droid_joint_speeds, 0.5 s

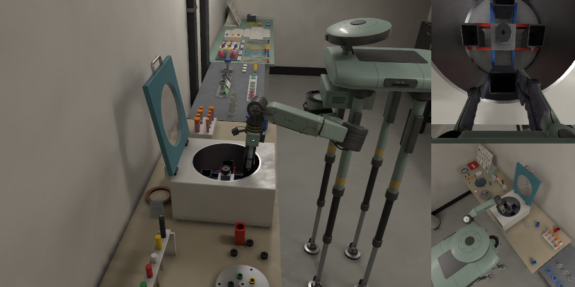R joints -107 104 71 115 70 96 -13, 527 299 210, 9 0 -100, 1 -100 0, 51. Torso joints 597. Base. Camera 501 1542 1036, 11 -85 -52, -99 -13 0

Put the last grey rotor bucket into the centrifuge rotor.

[0.04, -0.05, 0.10, 0.02, 0.09, -0.07, -0.02, 0.67, 0.000, 0.000, 0.000, 0.000]
